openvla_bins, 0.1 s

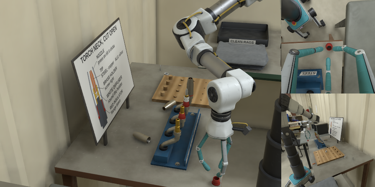R 248 249 1223, 3 87 49, -75 34 -57, 34, tips 0 -24 200, 20 11 200, -20 12 200. Base. Camera 869, -2 -88 -48

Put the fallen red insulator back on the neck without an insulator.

128 128 128 128 128 128 50 128 128 128 128 128 128 128 128 128 128 128 128
